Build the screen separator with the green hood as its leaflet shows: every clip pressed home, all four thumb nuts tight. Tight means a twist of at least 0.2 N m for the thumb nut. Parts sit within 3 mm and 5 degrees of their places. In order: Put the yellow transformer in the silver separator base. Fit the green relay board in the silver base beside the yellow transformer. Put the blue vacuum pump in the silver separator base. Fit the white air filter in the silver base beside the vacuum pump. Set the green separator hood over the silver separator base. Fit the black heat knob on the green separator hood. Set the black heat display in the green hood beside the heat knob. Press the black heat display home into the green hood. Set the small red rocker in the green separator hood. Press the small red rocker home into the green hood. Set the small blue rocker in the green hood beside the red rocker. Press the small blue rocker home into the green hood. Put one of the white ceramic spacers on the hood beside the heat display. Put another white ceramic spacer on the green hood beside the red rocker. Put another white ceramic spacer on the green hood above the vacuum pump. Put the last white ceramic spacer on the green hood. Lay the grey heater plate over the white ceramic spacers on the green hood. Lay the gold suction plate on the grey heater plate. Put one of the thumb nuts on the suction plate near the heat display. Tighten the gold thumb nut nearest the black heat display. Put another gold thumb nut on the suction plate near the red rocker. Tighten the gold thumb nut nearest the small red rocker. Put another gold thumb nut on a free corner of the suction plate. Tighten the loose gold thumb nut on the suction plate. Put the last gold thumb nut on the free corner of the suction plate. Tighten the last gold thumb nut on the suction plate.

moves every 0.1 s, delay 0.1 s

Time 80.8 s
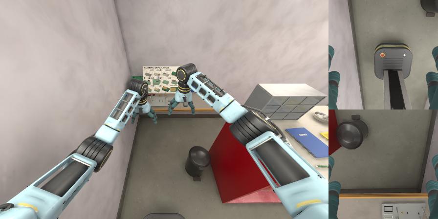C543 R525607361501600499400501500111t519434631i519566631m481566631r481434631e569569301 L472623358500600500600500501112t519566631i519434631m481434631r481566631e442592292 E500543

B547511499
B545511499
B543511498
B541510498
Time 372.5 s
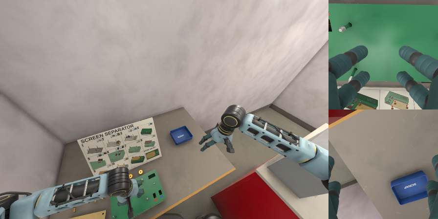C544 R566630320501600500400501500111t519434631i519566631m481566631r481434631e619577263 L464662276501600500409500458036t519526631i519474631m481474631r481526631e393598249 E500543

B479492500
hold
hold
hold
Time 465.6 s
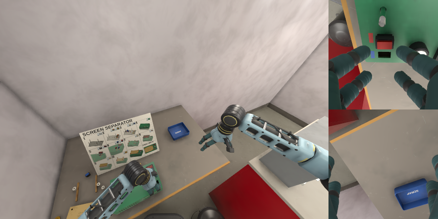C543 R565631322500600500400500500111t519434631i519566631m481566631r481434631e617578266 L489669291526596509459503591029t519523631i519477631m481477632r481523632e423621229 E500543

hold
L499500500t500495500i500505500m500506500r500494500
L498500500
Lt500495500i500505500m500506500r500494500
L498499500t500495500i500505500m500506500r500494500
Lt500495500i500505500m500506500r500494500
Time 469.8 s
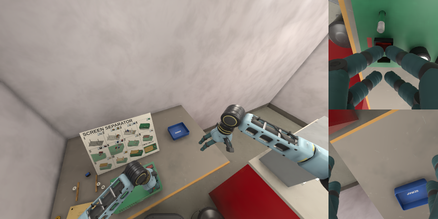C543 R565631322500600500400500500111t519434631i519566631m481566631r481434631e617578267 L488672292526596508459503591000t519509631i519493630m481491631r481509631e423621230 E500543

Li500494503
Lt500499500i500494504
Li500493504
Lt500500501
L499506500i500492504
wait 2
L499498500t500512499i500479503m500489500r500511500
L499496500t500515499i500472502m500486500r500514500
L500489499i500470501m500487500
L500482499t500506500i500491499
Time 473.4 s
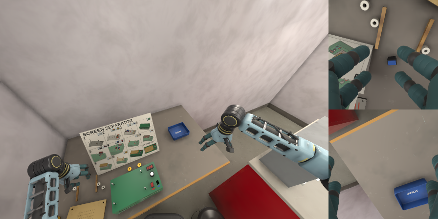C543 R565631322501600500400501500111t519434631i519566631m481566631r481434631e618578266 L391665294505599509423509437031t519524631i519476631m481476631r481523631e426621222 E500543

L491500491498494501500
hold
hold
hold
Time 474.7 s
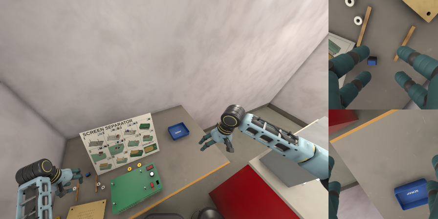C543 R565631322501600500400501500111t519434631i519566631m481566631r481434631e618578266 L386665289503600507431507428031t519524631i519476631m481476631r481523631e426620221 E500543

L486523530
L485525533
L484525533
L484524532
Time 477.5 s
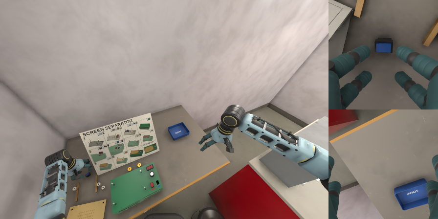C543 R565631322501600500400501500111t519434631i519566631m481566631r481434631e618578266 L378687310503600507431507428029t519523631i519477631m481477631r481523631e419619243 E500543

L500506499
L501507499
L501507500
L500506500
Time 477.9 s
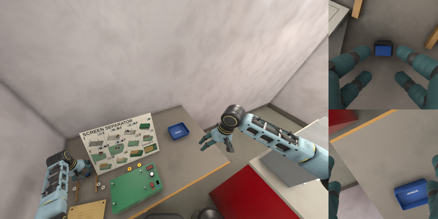C543 R565630322501600500400501500111t519434631i519566631m481566631r481434631e618578266 L378690310503600507431507428029t519523631i519477631m481477631r481523631e419619244 E500543

hold
hold
L500500499
hold
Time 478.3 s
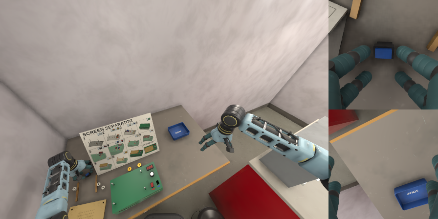C543 R565630322501600500400501500111t519434631i519566631m481566631r481434631e618578266 L378691310503600507431507428029t519523631i519477631m481477631r481523631e419619244 E500543

hold
hold
L500501499
hold
L500501500
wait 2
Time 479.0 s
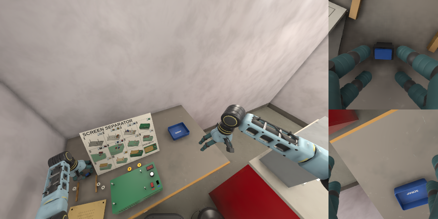C543 R565630322501600500400501500111t519434631i519566631m481566631r481434631e618578266 L378692310503600507431507428029t519523631i519477631m481477631r481523631e419619244 E500543

hold
Lt500495500i500506500m500505500r500496500
hold
Li500506500m500505500r500496500
Lt500498500i500501500m500505500r500496500
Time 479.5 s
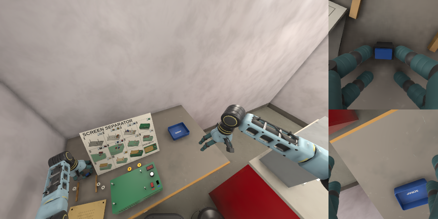C543 R565630322501600500400501500111t519434631i519566631m481566631r481434631e618578266 L378692310503600507431507428022t519519631i519481632m481481631r481520631e419619245 E500543

Lt500501500m500505500r500496500
Lm500505500r500496500
Lm500505500r500496500
Lm500505500r500496500
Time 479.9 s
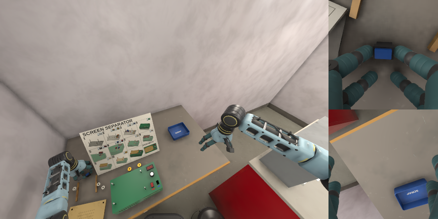C543 R565630322501600500400501500111t519434631i519566631m481566631r481434631e618578266 L378692310503600507431507428023t519520631i519481632m481486631r481516631e419619245 E500543

Lm500505500r500496500
Lm500505500r500496500
Lm500505500r500496500
Lm500505500r500496500
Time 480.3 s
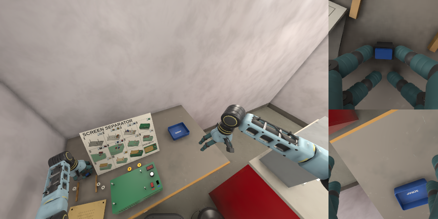C543 R565630322501600500400501500111t519434631i519566631m481566631r481434631e618578266 L378692310503600507431507428023t519520631i519481632m481492631r481512631e419619245 E500543

Lt500499500i500503499m500502499r500499500
Lt500492498i500513496m500510495r500491496
Lt500486495i500522490m500518489r500482490
Lt500483493i500526488m500522486r500477487
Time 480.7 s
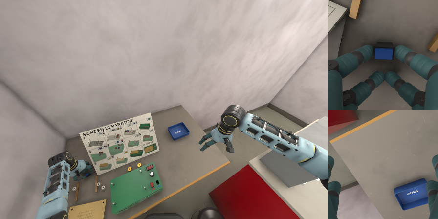C543 R565630322501600500400501500111t519434631i519566631m481566631r481434631e618578266 L378692310503600507431507428021t519519631i519483631m481495630r481509631e419619245 E500543

Li500525488r500479488
Lt500483493i500525488m500521487r500478488
hold
L499497499
L499493499
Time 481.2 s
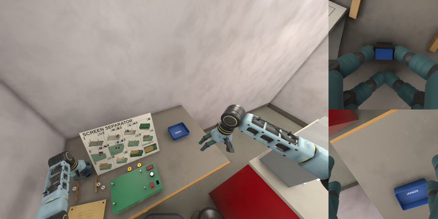C543 R565630322501600500400501500111t519434631i519566631m481566631r481434631e618578266 L378692310503600507431507428018t519518630i519484631m481497629r481507630e419619244 E500543

L498487497
L498482496
L499476490
L502472483
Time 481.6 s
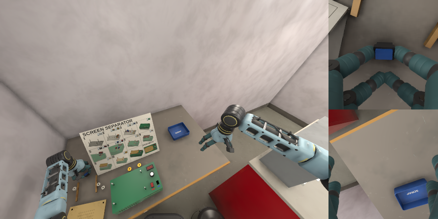C543 R565631322501600500400501500111t519434631i519566631m481566631r481434631e618578266 L377688309503600507431507428018t519518630i519484631m481497629r481507630e418619242 E500543

L503475483
hold
L501493494
hold
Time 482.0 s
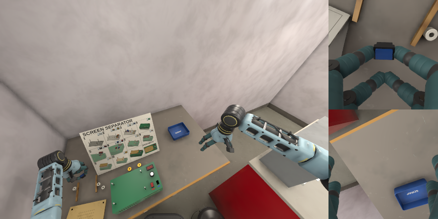C543 R565630322501600500400501500111t519434631i519566631m481566631r481434631e618578266 L377681305503600507431507428018t519518630i519484631m481497629r481507630e419620238 E500543

hold
hold
hold
hold
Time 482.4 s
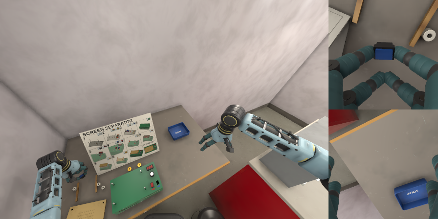C543 R565630322501600500400501500111t519434631i519566631m481566631r481434631e618578266 L378681305503600507431507428018t519518630i519484631m481497629r481507630e419619237 E500543

hold
hold
hold
L511491492500504500500
L522483485500507500500
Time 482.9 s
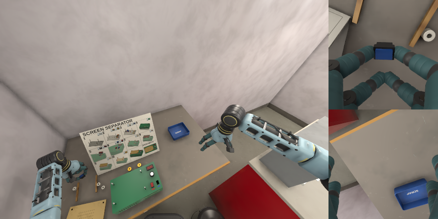C543 R565631322501600500400501500111t519434631i519566631m481566631r481434631e618578266 L378680304503600507430507429018t519518630i519484631m481497629r481507630e419620237 E500543

L531476478500510500500
L534473476500511499500e516503470
L535472476500512499500
L535472477500512499500
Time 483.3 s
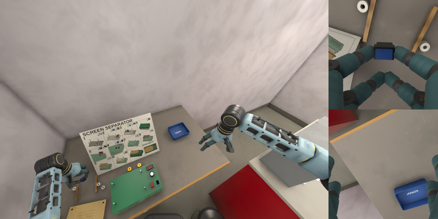C543 R565631322501600500400501500111t519434631i519566631m481566631r481434631e618578266 L388672298504600507423507437018t519518630i519484631m481497629r481507630e424621227 E500543

L537475478500514499500
L538478480499516499500
L540481481499517499500
L540482482499518499500
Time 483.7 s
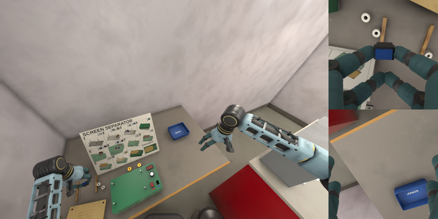C543 R565631322501600500400501500111t519434631i519566631m481566631r481434631e618578266 L400664292504600506413507451018t519518630i519484631m481497629r481507630e428620218 E500543

L540483482500518499500e510496478
L538485483500517499500
L528489488500512499500
L516494493
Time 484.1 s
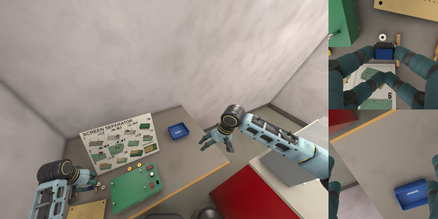C543 R565631322501600500400501500111t519434631i519566631m481566631r481434631e617578266 L411660287505600505406507466018t519518630i519484631m481497629r481507630e430619212 E500543

hold
hold
hold
hold
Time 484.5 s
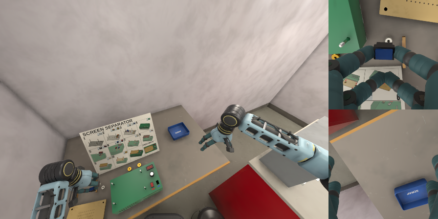C543 R565631322501600500400501500111t519434631i519566631m481566631r481434631e617578266 L414659286506600505405507469018t519518630i519484631m481497629r481507630e430618210 E500543

L501500499500501500500
L507501503500503500500
L518502510500507500500
L534504519500512500500
L550505527500519500500
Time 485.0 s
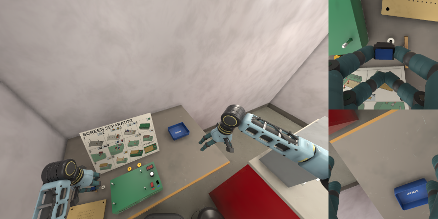C543 R565630322501600500400501500111t519434631i519566631m481566631r481434631e617578266 L417659288506600504404507474018t519518630i519484631m481497629r481507630e430619213 E500543

L567504532500525500500
L582503533500531500500
L595500531501537500500
L604498525501543500500
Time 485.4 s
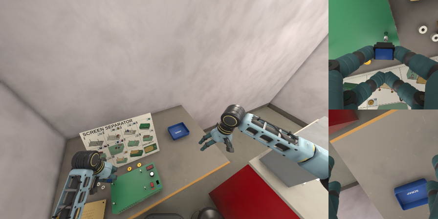C543 R565631322501600500400501500111t519434631i519566631m481566631r481434631e618578266 L439661298506600501400506502018t519518630i519484631m481497629r481507630e430622224 E500543

L608496515501548500500
L606497503501551500500e513502551
L597499492502552500500e510498547
L582504482502550499500e505496541
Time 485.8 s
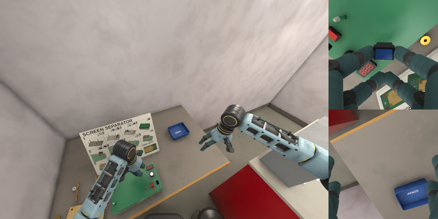C543 R565631322501600500400501500111t519434631i519566631m481566631r481434631e617578266 L474660303505600499414505551018t519518630i519484631m481497629r481507630e434623240 E500543

L563508477501545499500e501495533
L543510476500538499500
L526509481500528499500e496496517
L514506487500517499500
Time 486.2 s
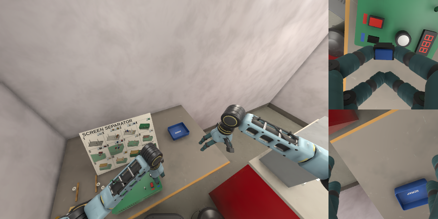C543 R565631322500600500400500500111t519434631i519566631m481566631r481434631e617578266 L494663297503600498448503586018t519518630i519484631m481497629r481507630e434622249 E500543

hold
hold
hold
hold
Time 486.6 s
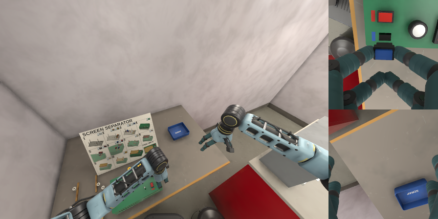C543 R565631322500600500400500500111t519434631i519566631m481566631r481434631e617578266 L497664295503600498458504590018t519518630i519484631m481497629r481507630e434621251 E500543

L499499499500500499500
hold
L499504499
L499511499
L499517499
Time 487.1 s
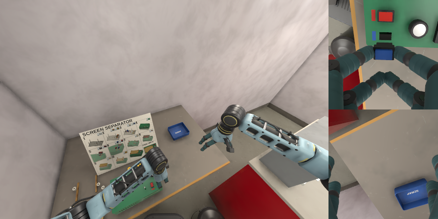C543 R565631322500600500400500500111t519434631i519566631m481566631r481434631e617578266 L497665295504600497458504591018t519518630i519484631m481497629r481507630e433621250 E500543

L499521499
L499518499
L499512499
hold
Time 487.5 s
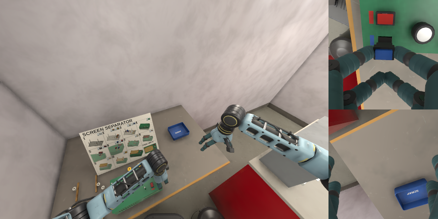C543 R565631322500600500400500500111t519434631i519566631m481566631r481434631e617578266 L497671295504600497458504591018t519518630i519484631m481497629r481507630e433621250 E500543

hold
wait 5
L498499499
hold
hold
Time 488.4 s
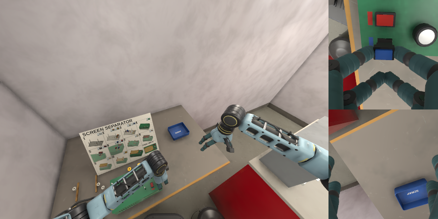C543 R565631322500600500400500500111t519434631i519566631m481566631r481434631e617578266 L497672295504600498458504591018t519518630i519484631m481497629r481507630e433621250 E500543

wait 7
L499502499
L499504499
L499506499
L499506499
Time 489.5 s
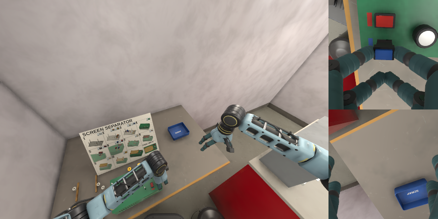C543 R565631322500600500400500500111t519434631i519566631m481566631r481434631e617578266 L496673295504600497458504591018t519518630i519484631m481497629r481507630e433621249 E500543

L499505499
L499504499
L499503499
L499503499
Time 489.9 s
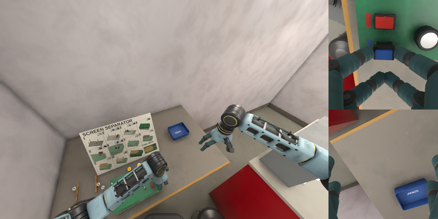C543 R565631322500600500400500500111t519434631i519566631m481566631r481434631e617578266 L497674295504600497458504591018t519518630i519484631m481497629r481507630e433621249 E500543

hold
L499502499
L499502499
L499502499
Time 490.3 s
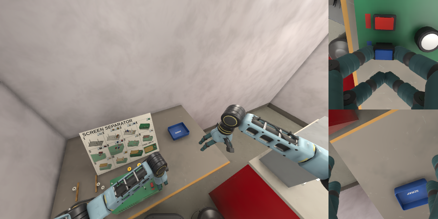C543 R565631322500600500400500500111t519434631i519566631m481566631r481434631e617578266 L496675295504600497458504591018t519518630i519484631m481497629r481507630e433622249 E500543

L499503499
hold
L499503499
L499503499
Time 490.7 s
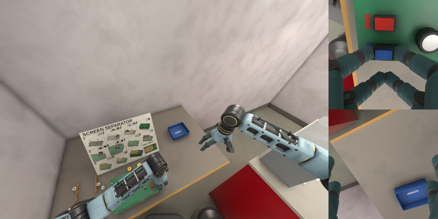C543 R565631322500600500400500500111t519434631i519566631m481566631r481434631e617578266 L496676295504600497458504591018t519518630i519484631m481497629r481507630e433622249 E500543

L499504499
L499500499
hold
hold
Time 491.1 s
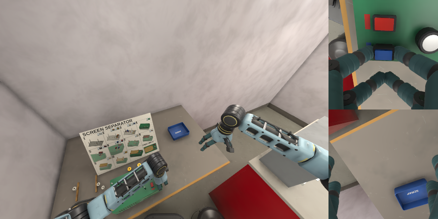C543 R565631322500600500400500500111t519434631i519566631m481566631r481434631e617578266 L496676295504600498458504591018t519517630i519484631m481497629r481507630e433621249 E500543

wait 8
Lt500489496i500519492m500515491r500485492
Lt500497499i500506498m500505498r500495498
Lt500501500i500499500m500499500r500501500
Lt500503500i500497500m500497500r500503500
Lt500505500i500495500m500494500r500506500
Lt500507501i500494500m500485501r500511501
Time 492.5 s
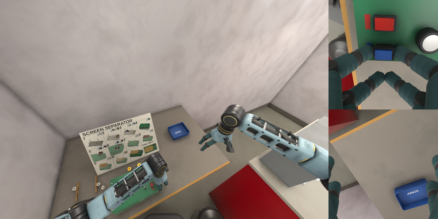C543 R565631322500600500400500500111t519434631i519566631m481566631r481434631e617578266 L496676295504600497458504591024t519521630i519480631m481494630r481511630e433621249 E500543

Lt500508501i500496500m500485501r500511501
Lt500508501i500499500m500488501
Lt500507501
Lr500502500
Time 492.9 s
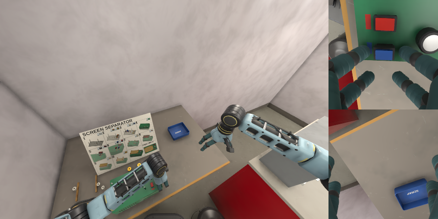C543 R565631322500600500400500500111t519434631i519566631m481566631r481434631e617578266 L496676295504600498458504591034t519527631i519477631m481480631r481521631e433622249 E500543

hold
Lm500499500r500501500
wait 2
Lt500502501
L499500500
L499497500
L499494499t500501501
L499488499
